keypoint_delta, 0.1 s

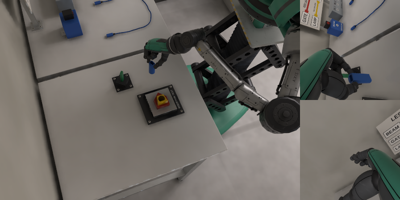R -73 478 745, -4 20 -98, -100 1 5, 96, tips 15 -12 123, 21 106 124, 4 106 125, -13 107 122, -28 104 102. L 41 815 533, -25 93 -26, 71 0 -70, 9, tips 15 -30 124, 15 -63 125, 7 -44 65, -10 -41 58, -21 -40 52. Base. Camera 929, 4 91 42, 100 -4 0

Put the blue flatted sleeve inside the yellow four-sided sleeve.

R500500500 L511488478475501522496501517t502483495i502516495m500500499r499499498l500500499 B500500500
